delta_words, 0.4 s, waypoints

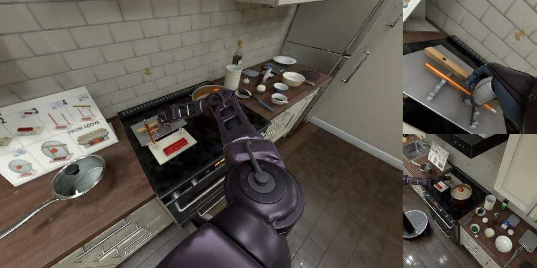R -227 547 563, -22 97 8, -60 -21 77, 19, tips 13 23 104, 20 55 105, 5 55 105, -8 34 55, -18 33 50. Base. Camera 576, 0 74 67, 100 0 0

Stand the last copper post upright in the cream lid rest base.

R down 4 tipaway 0 close 5t500505500i500495500m500496500r500500500l500500499 B500500500
